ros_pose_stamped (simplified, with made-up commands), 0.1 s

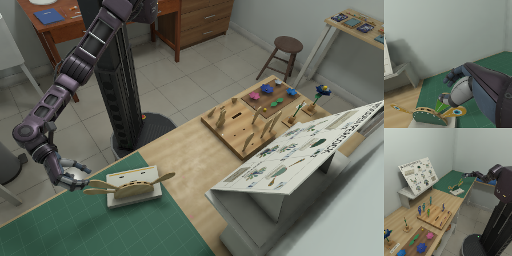R 70 -698 172, 84 15 -51, 23 -97 10, 24, tips 13 21 104, 21 58 105, 5 58 105, -9 34 52, -18 34 46. Base. Camera 370 -958 791, -2 63 -78, 99 13 8
pose: {position: {x: 0.0701, y: -0.6980, z: 0.1715}, orientation: {x: -0.860, y: -0.128, z: -0.493, w: 0.014}}
gripper: {position: 0.0244}
thumb: {thumb_x: 0.0126, thumb_y: 0.0208, thumb_z: 0.1039}
index: {index_x: 0.0206, index_y: 0.0577, index_z: 0.1051}
middle: {middle_x: 0.0053, middle_y: 0.0578, middle_z: 0.1053}
ring: {ring_x: -0.0085, ring_y: 0.0336, ring_z: 0.0518}
little: {little_x: -0.0183, little_y: 0.0337, little_z: 0.0464}
base: {forward: 0.0000, left: 0.0000, turn_left: 0.000}

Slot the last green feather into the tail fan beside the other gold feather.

pose: {position: {x: 0.1121, y: -0.6727, z: 0.1905}, orientation: {x: -0.864, y: -0.155, z: -0.479, w: 0.030}}
index: {index_x: 0.0201, index_y: 0.0572, index_z: 0.1051}
middle: {middle_x: 0.0052, middle_y: 0.0579, middle_z: 0.1053}
ring: {ring_x: -0.0085, ring_y: 0.0336, ring_z: 0.0530}
little: {little_x: -0.0174, little_y: 0.0333, little_z: 0.0489}
base: {forward: 0.0001, left: 0.0000, turn_left: 0.000}
